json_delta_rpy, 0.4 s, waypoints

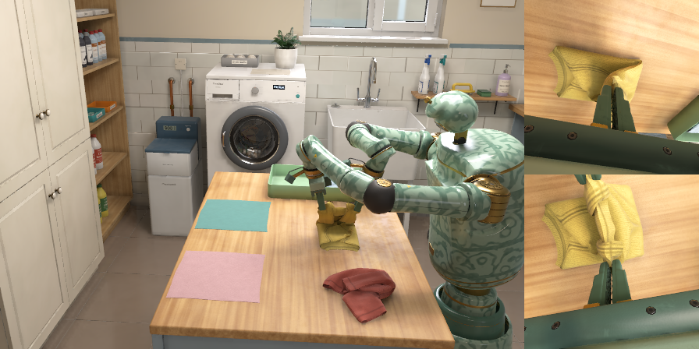R 433 45 108, 24 -12 -96, 5 -99 13, 4. L 550 51 111, -23 -15 -96, 4 -99 14, 4. Base. Camera 661 1519 778, 6 -93 -36, -100 -6 1

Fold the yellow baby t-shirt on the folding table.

{"right": {"position": {"x": -3.5, "y": 35.1, "z": -24.3}, "rotation": {"roll": -3.5, "pitch": -0.4, "yaw": 0.3}, "grip": 0.01}, "left": {"position": {"x": -2.7, "y": 36.4, "z": -25.0}, "rotation": {"roll": -3.8, "pitch": -0.1, "yaw": 0.0}, "grip": 0.01}}
